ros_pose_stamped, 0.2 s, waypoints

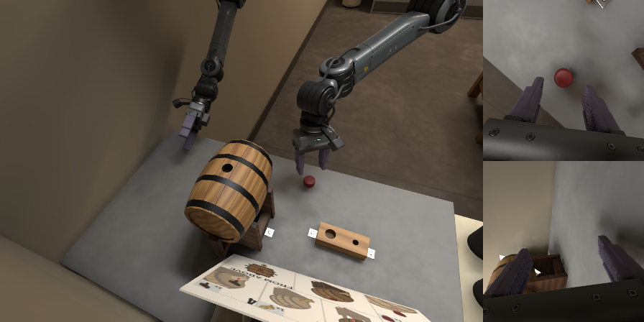R 485 -41 874, 79 55 -28, -5 -40 -92, 94. L 264 307 887, 8 17 -98, 91 -41 1, 56. Base. Camera 645 580 1455, -33 -56 -76, -80 59 -9
right_pose: {position: {x: 0.4853, y: -0.0411, z: 0.8743}, orientation: {x: -0.756, y: 0.259, z: -0.357, w: 0.484}}
right_gripper: {position: 0.0940}
left_pose: {position: {x: 0.2636, y: 0.3073, z: 0.8869}, orientation: {x: -0.836, y: -0.541, z: -0.081, w: 0.048}}
left_gripper: {position: 0.0559}
base: {forward: 0.0000, left: 0.0000, turn_left: 0.000}

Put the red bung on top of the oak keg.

right_pose: {position: {x: 0.4850, y: -0.0406, z: 0.8741}, orientation: {x: -0.756, y: 0.258, z: -0.357, w: 0.485}}
left_pose: {position: {x: 0.2639, y: 0.3093, z: 0.8816}, orientation: {x: -0.832, y: -0.547, z: -0.078, w: 0.049}}
